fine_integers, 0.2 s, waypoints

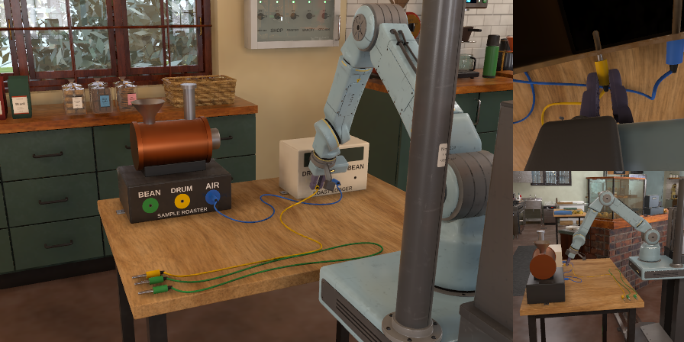R 645 -26 854, 44 0 -90, 0 -100 0, 12. Camera -625 671 1344, 88 -36 -30, -38 -93 0
64527,-2580,85372,30598,-68,7118,1240

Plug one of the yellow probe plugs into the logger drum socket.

65776,-2565,85374,30611,63,7168,0
